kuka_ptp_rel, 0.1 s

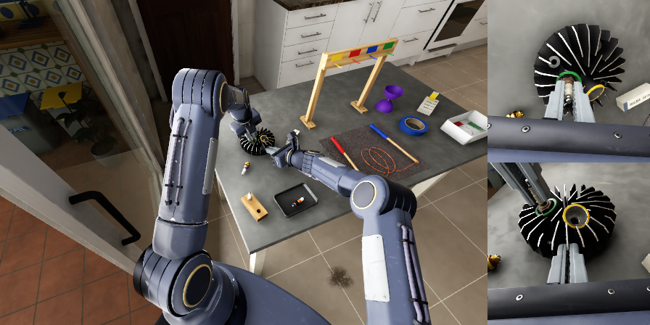R joints -21 89 5 48 71 25 64, 638 262 830, 31 83 -47, 94 -35 0, 3. L joints 5 50 -22 72 14 40 -145, 630 347 871, 29 -10 -95, 85 -43 31, 10. Torso joints 523. Camera 46 35 1531, 54 32 -78, 51 -86 -1

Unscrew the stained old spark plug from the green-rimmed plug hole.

R: PTP_REL {A1 0.01, A2 0.06, A3 0.00, A4 -0.05, A5 0.00, A6 0.00, A7 -0.01}
R: GRIP(0.0)
L: PTP_REL {A1 -1.82, A2 0.69, A3 -3.46, A4 0.07, A5 4.18, A6 0.40, A7 8.91}
L: GRIP(0.0)
